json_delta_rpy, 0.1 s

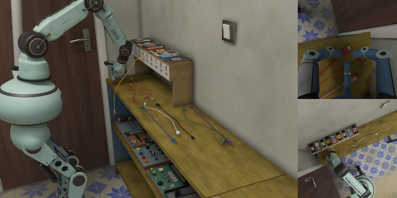R 460 240 791, -15 51 -85, 70 66 27, 26, tips 0 -21 132, 18 11 132, -18 11 132. Base. Camera -194 -1720 1460, 38 85 -37, 90 -43 -5

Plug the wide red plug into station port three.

{"arm": {"position": {"x": -0.6, "y": 2.9, "z": -5.5}, "rotation": {"roll": 0.0, "pitch": 0.0, "yaw": 0.3}, "grip": 0.19}}
